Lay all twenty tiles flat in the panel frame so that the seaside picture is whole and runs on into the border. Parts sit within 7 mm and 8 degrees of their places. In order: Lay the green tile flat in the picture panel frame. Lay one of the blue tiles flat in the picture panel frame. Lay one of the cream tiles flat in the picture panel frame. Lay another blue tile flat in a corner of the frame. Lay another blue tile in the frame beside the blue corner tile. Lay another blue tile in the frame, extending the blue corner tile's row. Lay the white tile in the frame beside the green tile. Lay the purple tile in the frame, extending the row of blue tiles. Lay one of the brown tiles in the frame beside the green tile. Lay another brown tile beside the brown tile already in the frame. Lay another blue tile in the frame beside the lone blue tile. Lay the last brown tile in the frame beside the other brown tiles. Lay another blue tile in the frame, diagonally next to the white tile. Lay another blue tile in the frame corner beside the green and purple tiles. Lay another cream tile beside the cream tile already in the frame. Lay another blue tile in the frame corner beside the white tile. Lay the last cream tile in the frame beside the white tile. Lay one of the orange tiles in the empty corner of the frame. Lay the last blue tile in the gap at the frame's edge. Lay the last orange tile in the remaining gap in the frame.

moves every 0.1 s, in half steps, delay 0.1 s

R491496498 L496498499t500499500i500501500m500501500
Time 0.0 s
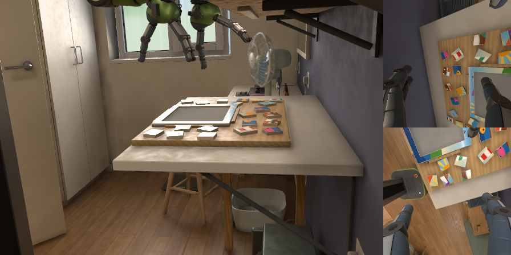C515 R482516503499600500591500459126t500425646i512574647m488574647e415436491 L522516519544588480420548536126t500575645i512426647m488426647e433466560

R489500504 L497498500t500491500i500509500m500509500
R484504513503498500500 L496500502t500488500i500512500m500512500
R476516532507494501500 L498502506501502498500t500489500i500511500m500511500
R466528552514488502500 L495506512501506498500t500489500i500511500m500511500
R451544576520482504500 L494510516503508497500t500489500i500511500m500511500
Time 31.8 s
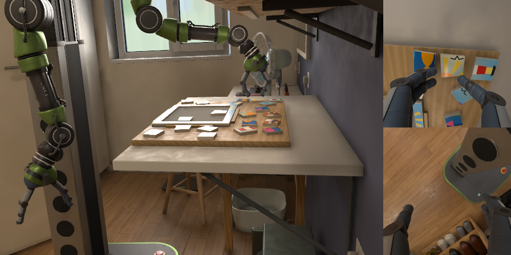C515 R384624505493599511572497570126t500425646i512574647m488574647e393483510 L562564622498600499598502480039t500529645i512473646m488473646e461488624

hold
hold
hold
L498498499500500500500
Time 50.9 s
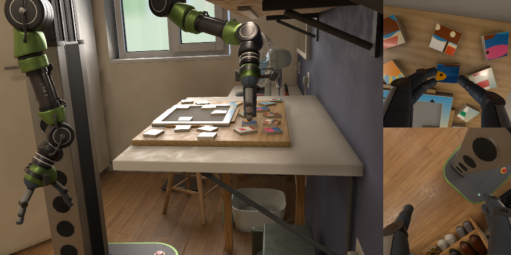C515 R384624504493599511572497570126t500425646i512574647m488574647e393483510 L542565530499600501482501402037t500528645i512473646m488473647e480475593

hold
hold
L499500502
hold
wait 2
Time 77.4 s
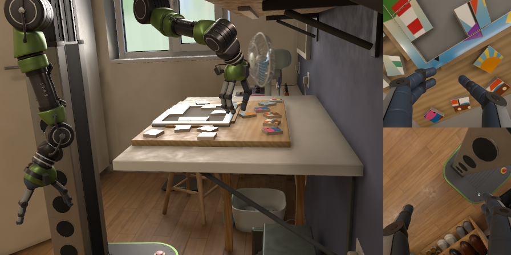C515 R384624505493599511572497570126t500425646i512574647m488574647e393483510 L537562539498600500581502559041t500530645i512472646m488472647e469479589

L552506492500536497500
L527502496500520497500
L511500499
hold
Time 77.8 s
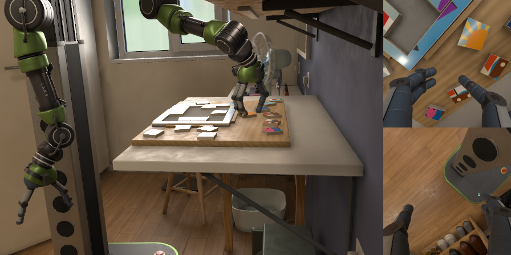C515 R384624505493599511572497570126t500425646i512574647m488574647e393483510 L544563538499600500589501546041t500530645i512472646m488472647e472477588

hold
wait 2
R499504502e500504500
R499510502e500510500 Le495516506
R499514502e500514500
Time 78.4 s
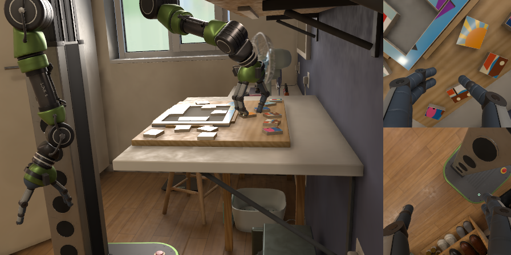C515 R384625505493599511572497570126t500425646i512574647m488574647e393483510 L544563538499600500589501545041t500530645i512472646m488472647e472477588

hold
hold
hold
hold
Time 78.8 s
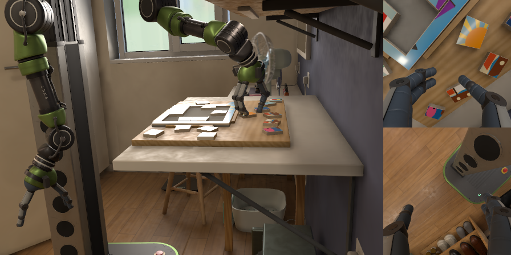C515 R384626505493599511572497570126t500425646i512574647m488574647e393485510 L544563538499600500589501545041t500530645i512472646m488472647e472479588

B502501496
B509502484
B519505466
B528507450
B534508440
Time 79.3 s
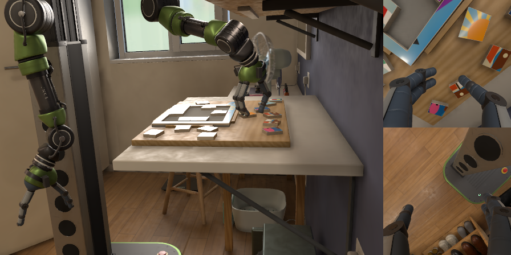C515 R384626507494599511575497566126t500425646i512574647m488574647e394485512 L545562532500600500591500541041t500530645i512472646m488472647e476479586

B536508437
B534508441
B527507452
B517504468
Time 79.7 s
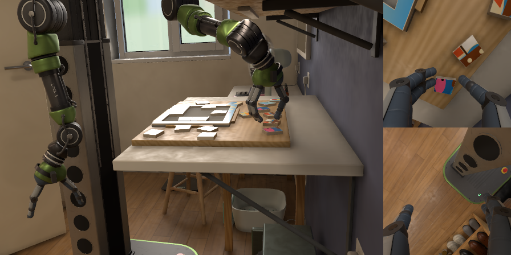C515 R389626515495599512585498552126t500425646i512574647m488574647e399485519 L553563512499600500597501524041t500530645i512472646m488472647e493479577

B506502486
hold
hold
hold
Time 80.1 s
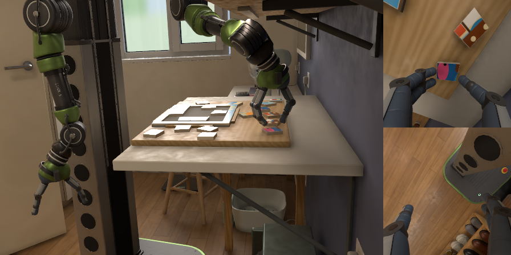C515 R390626518496599513588497547126t500425646i512574647m488574647e400485521 L553563505499600500598501519041t500530645i512472646m488472647e497479574

hold
hold
hold
hold
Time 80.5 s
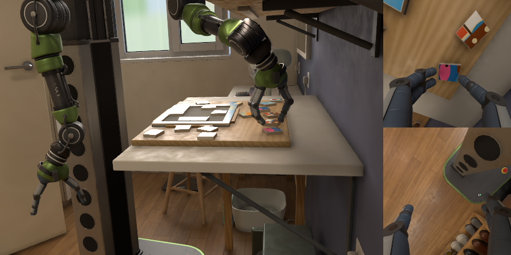C515 R390626518496599513588497547126t500425646i512574647m488574647e400485521 L553563505499600500598501519041t500530645i512472646m488472647e498479574

hold
hold
L497502503
L500508503
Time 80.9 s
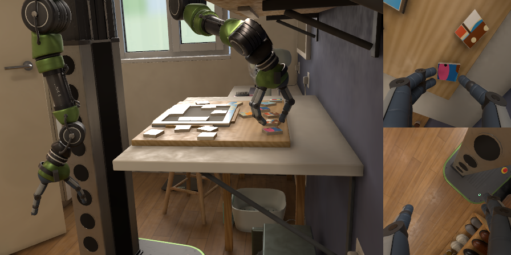C515 R390626518496599513588497547126t500425646i512574647m488574647e400485521 L553563505499600500598501519041t500530645i512472646m488472647e498479574

hold
hold
L499500502498502499500
hold
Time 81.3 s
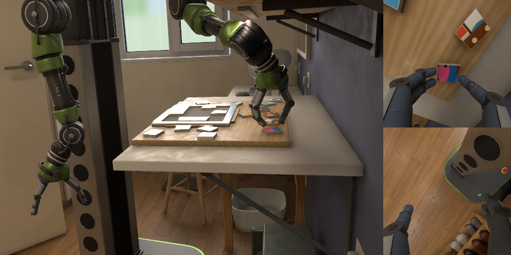C515 R390626518496599513588497547126t500425646i512574647m488574647e400485521 L553564505499600500598501519041t500530645i512472646m488472647e498479573

hold
hold
hold
L500500503
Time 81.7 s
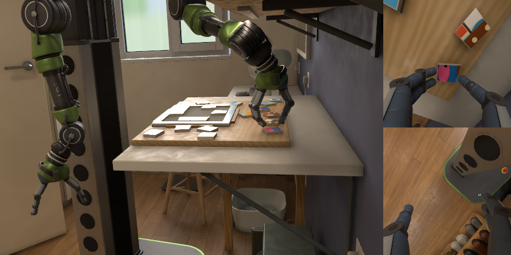C515 R390626518496599513588497547126t500425646i512574647m488574647e400485521 L553564505500600500598500518041t500530645i512472646m488472647e498479574

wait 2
L502508501499498502500t500498500i500501500m500501500
L502514501500498503500t500494499i500504499m500505499
L502518501t500498500i500501500m500502500
L502518501t500494498i500505499m500505499
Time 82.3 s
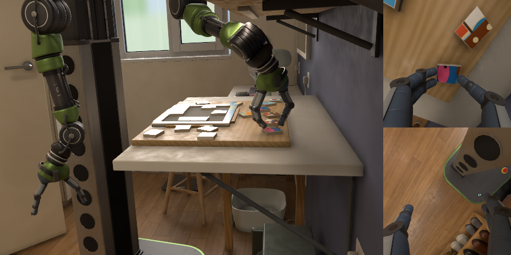C515 R390626518496599513588497547126t500425646i512574647m488574647e400485521 L553566505499600500598501519036t500527645i512474646m488474646e498478573

Lt500501500i500500501m500499500
hold
hold
Lt500502501
hold
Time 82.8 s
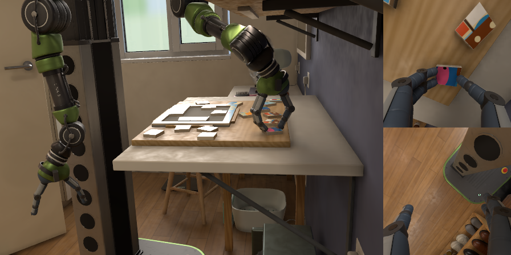C515 R390626518496599513588497547126t500425646i512574647m488574647e400485521 L554568505499600500598501519036t500527645i512474647m488474646e499477571

hold
Lt500495500i500505499m500504500
Li500505500
Lt500495500
Lt500497499i500503499
Lt500490496i500509497m500508498
Lt500483493i500514495m500513496
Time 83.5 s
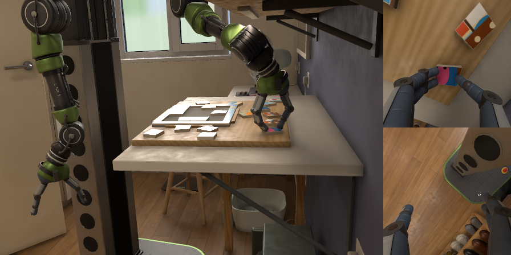C515 R390626518496599513588497547126t500425646i512574647m488574647e400485521 L554568505499600500598501519031t500524645i512476647m488476646e499477571

L500494503t500484494i500513496m500512496
L500480503t500485495
L495468506
L484466513
L465472528498502499500
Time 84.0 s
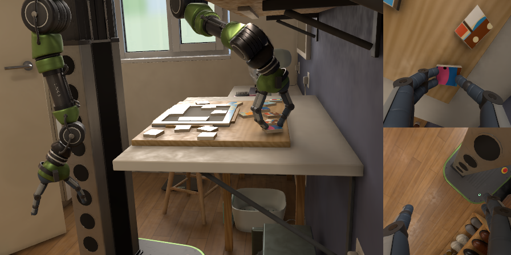C515 R390626518496599513588497547126t500425646i512574647m488574647e400485521 L554565505498600500598501519030t500524645i512476647m488476646e499478573

L443476546
L417482566500504500500
L396486582500506500500
L381490593500508500500
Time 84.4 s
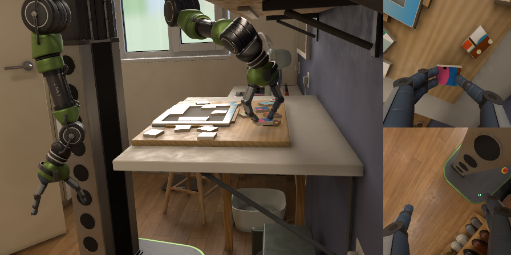C515 R390626518496599513588497547126t500425646i512574647m488574647e400485521 L544561513499600500598501517030t500524645i512476647m488476646e488487588

L376490599500510500500
L375490601502512501500
L376494599500512503500
L374498598500514503500
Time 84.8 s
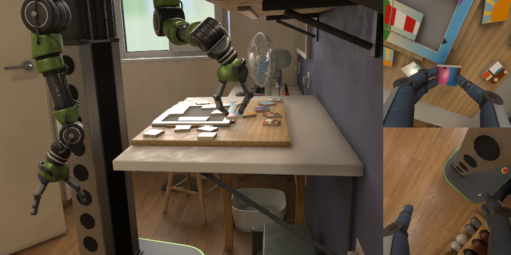C515 R390626518496599513588497547126t500425646i512574647m488574647e400485521 L526560527500600499599501513030t500524645i512476647m488476646e479492605

L376500596500518503500
L377500598502522501500
L377502598502526501500
L383508595502528501500
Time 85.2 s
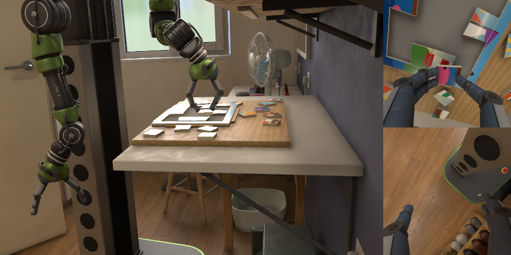C515 R390626518496599513588497547126t500425646i512574647m488574647e400485521 L503559545499600500600501501030t500524645i512476647m488476646e473491632

L391512588500530503500
L411514571499528502500
L435514552499522502500
L458512530500516503500
